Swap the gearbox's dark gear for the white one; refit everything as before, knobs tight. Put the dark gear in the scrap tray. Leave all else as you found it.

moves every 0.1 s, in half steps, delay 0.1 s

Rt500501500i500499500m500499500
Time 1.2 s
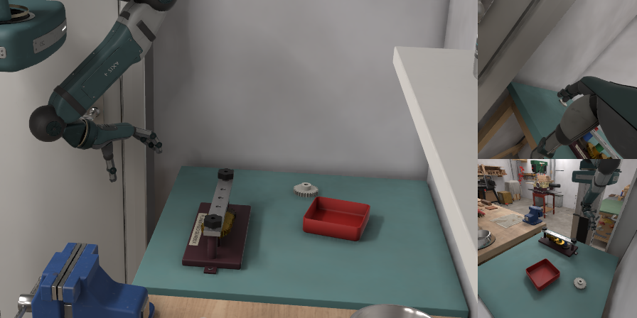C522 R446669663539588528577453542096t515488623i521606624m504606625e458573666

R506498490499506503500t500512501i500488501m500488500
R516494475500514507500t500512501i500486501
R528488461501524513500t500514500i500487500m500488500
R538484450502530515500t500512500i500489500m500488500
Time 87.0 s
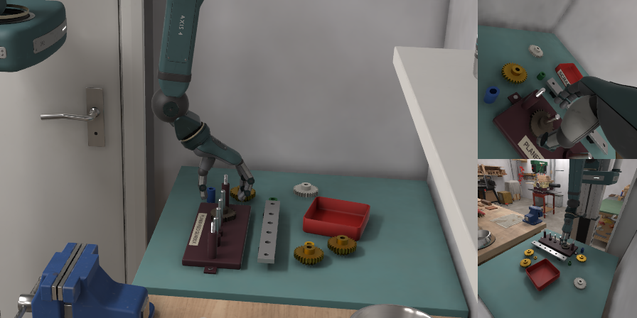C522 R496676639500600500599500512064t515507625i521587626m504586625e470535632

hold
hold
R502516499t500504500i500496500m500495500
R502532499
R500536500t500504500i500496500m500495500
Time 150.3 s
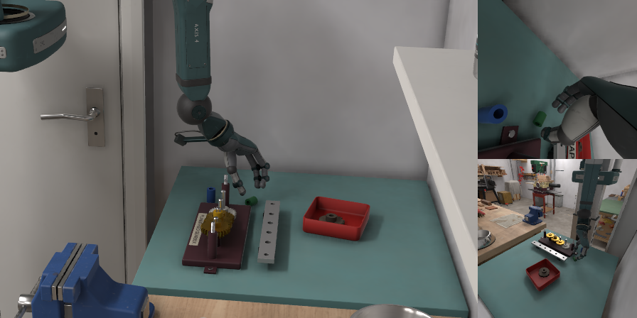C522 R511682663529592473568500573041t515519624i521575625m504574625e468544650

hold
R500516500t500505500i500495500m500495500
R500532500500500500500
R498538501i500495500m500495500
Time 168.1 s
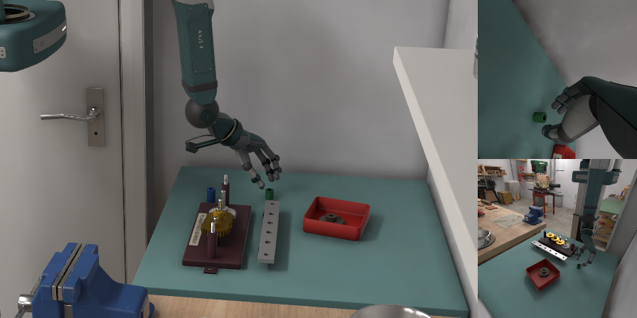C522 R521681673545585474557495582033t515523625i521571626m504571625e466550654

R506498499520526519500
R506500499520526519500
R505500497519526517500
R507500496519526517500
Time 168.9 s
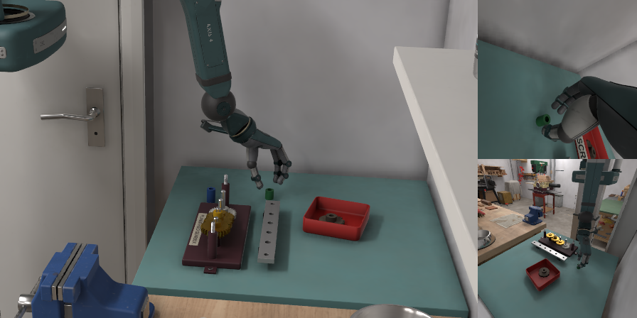C522 R522682673513598489585494552033t515523625i521571626m504571625e467547651

R505500497516526516500
R505500497514524513500
R503500498510518510500
R501500497506510506500
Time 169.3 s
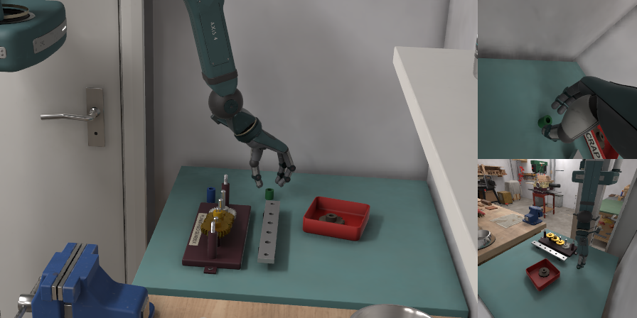C522 R523682673502600499594499535033t515523625i521571626m504571625e468547650

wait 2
R500500500
R500502500t500505500i500494500m500495500
R500516500
R500528500t500505500i500494500m500495500
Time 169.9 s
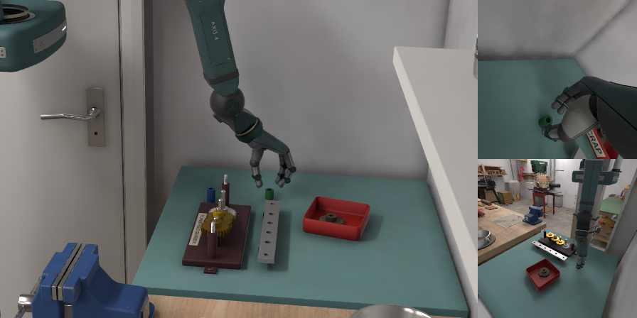C522 R523682672500600500595500532031t515524625i521570626m504570625e468547650

R500534500t500505500i500494500m500495500
R500530500t500505500i500494500m500495500
R500518500t500505500i500494500m500495500
Rt500505500i500493500m500495500
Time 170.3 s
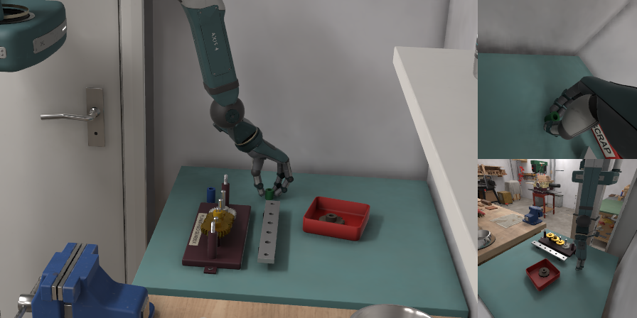C522 R523689673500600500595500532017t516531625i521561626m504563625e468553650

Rt499500500m500499500
Rt500505498i500496498m500499499
Rt501511496i500495497m500498498
Rt501514496i500494497m500497498
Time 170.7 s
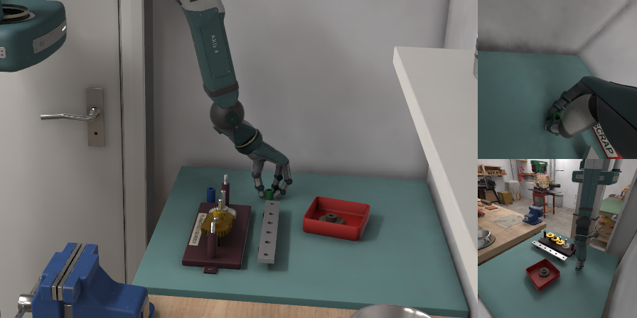C522 R523689673500600500595500532013t515531625i521557626m504561626e468554650

Rt501510497i499495498
R500496500t501508498
R500484500i499494498
R499466498
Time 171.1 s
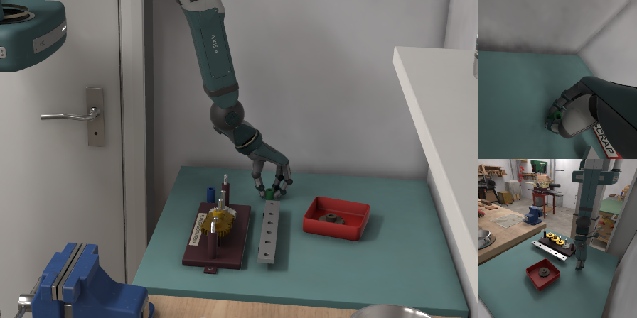C522 R523689673500600500595500532011t516533624i521558625m503561625e468554650

R496440493
R490420483500502500500
R476418458500506500500t500509497
R461428437500510500500t501511497i500493498m501496499
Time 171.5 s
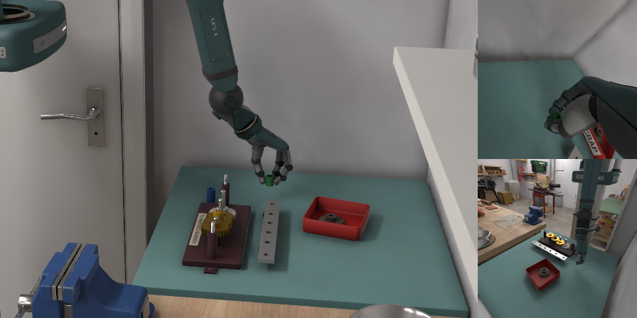C522 R522678671500600500595499531011t516533624i521558625m504561625e468542649

R451452420500514500500t501512496i500492497
R446474411501516502500
R443492406499518503500i499492497m500495498
R442498404498518501500
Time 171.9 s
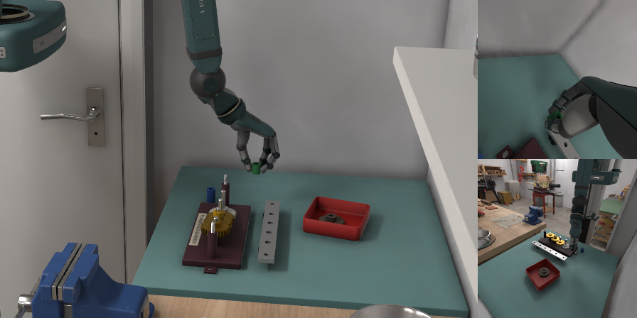C522 R512667656501600501597499522011t516534624i522557625m504561625e467528641

R440502400500520500500
R444500403500522500500
R453500419498518501500
R464500438498514501500
